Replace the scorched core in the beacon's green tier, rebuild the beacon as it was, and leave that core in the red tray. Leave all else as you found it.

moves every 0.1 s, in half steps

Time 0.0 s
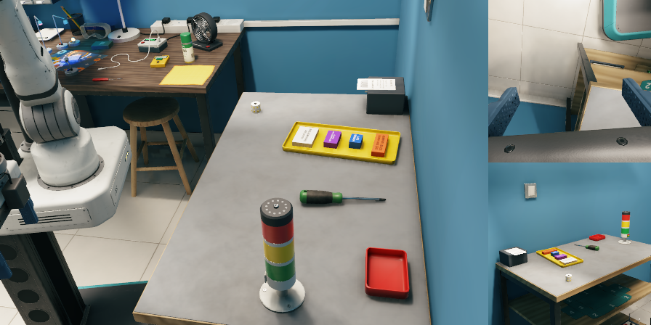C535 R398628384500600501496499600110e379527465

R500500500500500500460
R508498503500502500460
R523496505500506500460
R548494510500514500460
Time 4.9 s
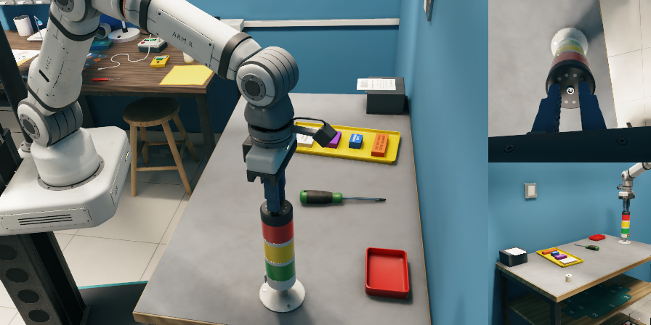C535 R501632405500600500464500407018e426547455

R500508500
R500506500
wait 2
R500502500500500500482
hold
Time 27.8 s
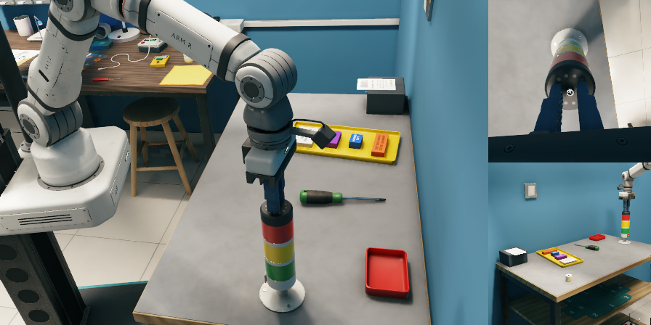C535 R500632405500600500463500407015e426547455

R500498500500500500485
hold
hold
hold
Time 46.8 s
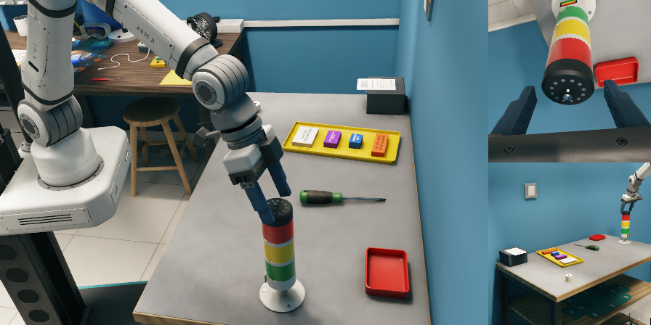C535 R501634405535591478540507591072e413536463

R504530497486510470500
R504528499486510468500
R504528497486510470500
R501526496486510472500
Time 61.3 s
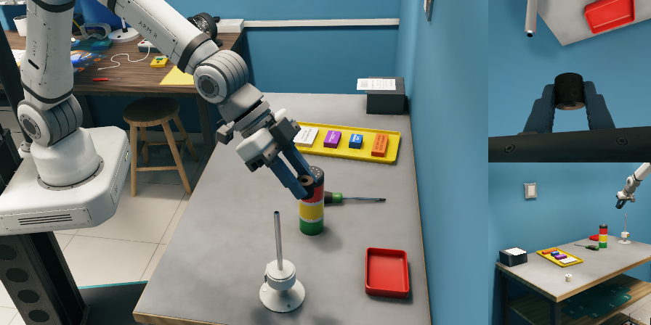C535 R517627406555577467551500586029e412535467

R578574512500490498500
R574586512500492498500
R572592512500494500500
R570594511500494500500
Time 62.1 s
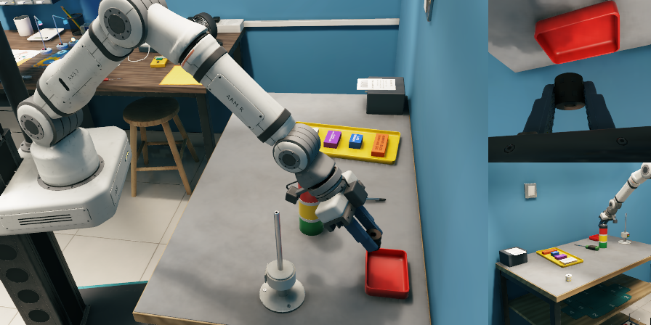C535 R547665411558577473542500591029e444561457

R558576508500496498500
R541554507500496498500
R523532505
R508512503
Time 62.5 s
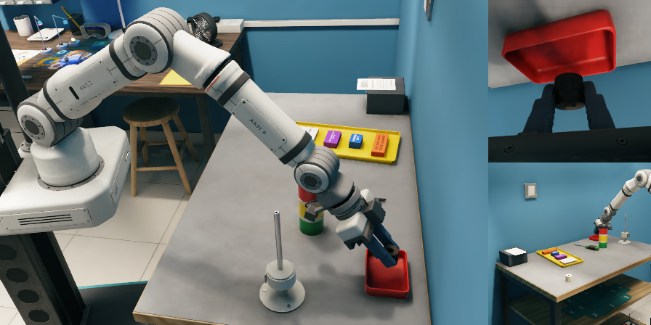C535 R555676412559577475540500592029e452573456

hold
hold
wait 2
R500508498
R500518498
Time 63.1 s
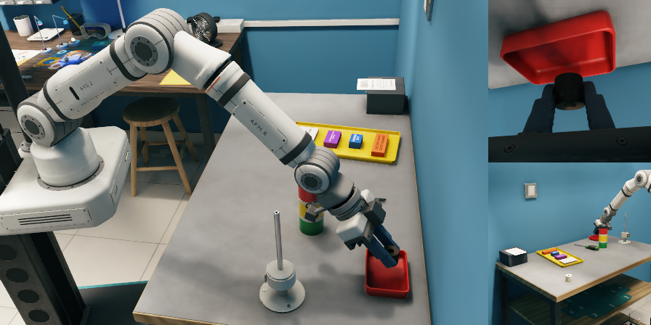C535 R555676412559577475540500592029e453574456

R500530500
R500536500
R500532500
R500522500
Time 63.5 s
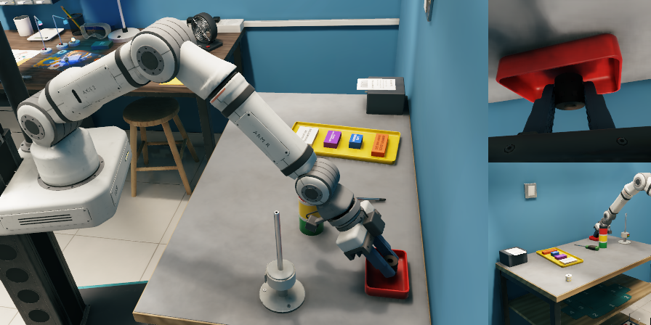C535 R555683412559577475540500592029e455578455

R500512500
R500506500
hold
hold
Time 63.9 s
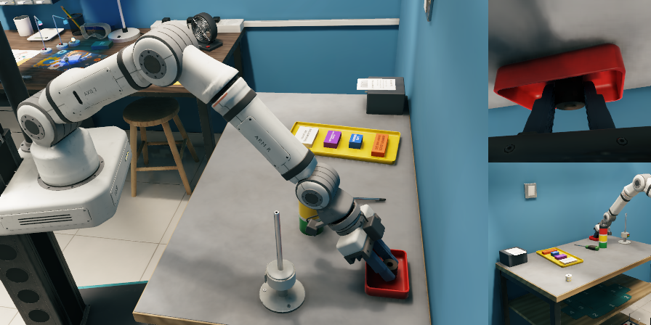C535 R555685412559577475540500592029e455579455

hold
R498500500
hold
R500502500
R500504500
R500500500
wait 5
R500500500500500500510
hold
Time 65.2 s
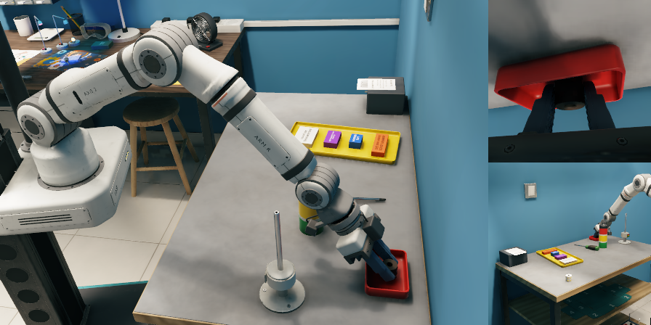C535 R555685412559577475540500592029e455579455

hold
hold
hold
R500488500
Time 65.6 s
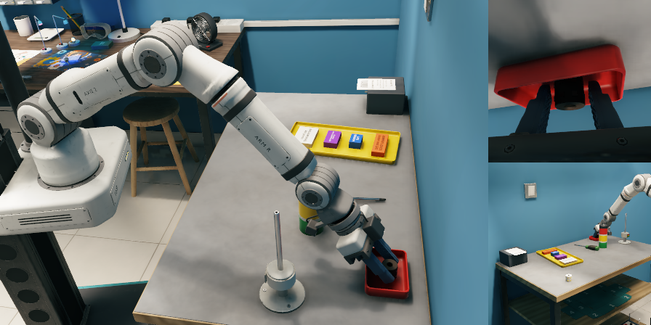C535 R555685412559577475540500592039e455579455

R498472500
R495446505498498500500
R491420509
R479408521498496500500
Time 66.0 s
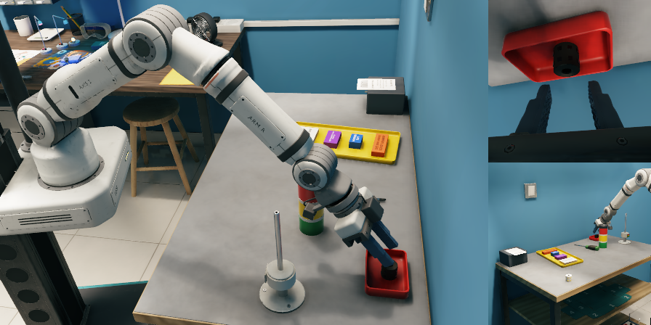C535 R554672414559576474539501592039e452572457

R463408537496492503500
R450414551496488503500
R445418558494488503500
R442420560495488505500
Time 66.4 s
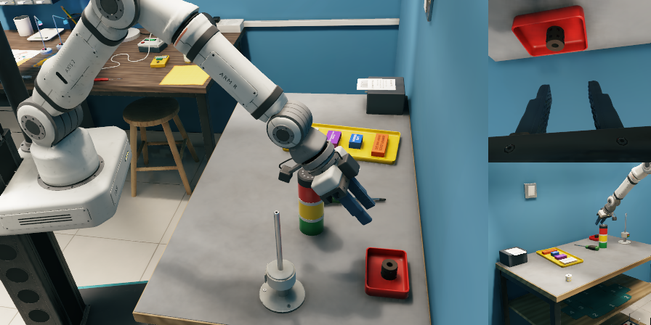C535 R543654424560576476531505595039e440554464

R442420562495486505500
R442420562494486503500
R442422560494486503500
R440430565495484505500
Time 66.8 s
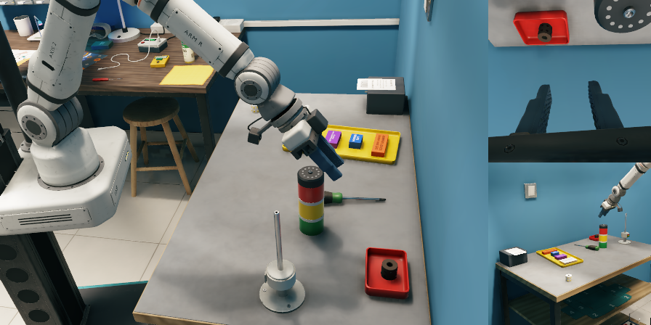C535 R530637437561577479521510597039e424539473

R439444573493482505500
R439462583490478503500
R438482593491474505500
R438494597491470505500
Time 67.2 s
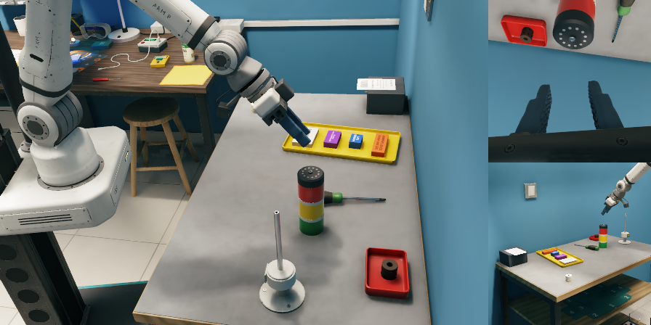C535 R516630455562577485504517599039e408530481

R439500599488468504500
R439502601488468504500
R437500603488468504500
R437500603488466504500
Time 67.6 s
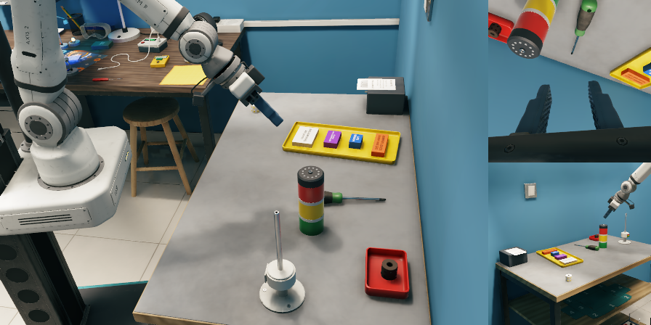C535 R502630476563577492480526595039e395526488

R437500601488464504500
R439500601488462504500
R441500601490462501500
R443500599490462501500
